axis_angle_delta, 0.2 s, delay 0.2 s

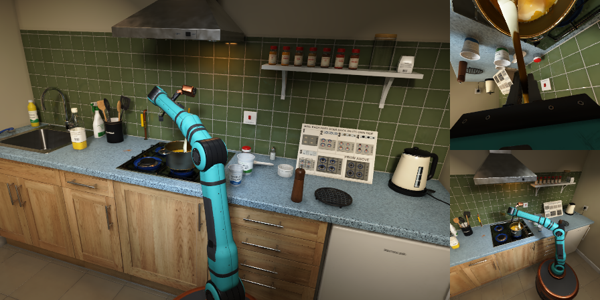R 434 559 293, 65 -36 -66, 43 90 -7, 13. Base. Camera -687 -525 720, 75 56 -36, 60 -80 3

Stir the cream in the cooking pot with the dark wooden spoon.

position: -2.2 4.0 -0.5; rotation: 0.84 0.53 -0.14 7.3; gripper: 0.0
base: 0.0 0.0 0.0
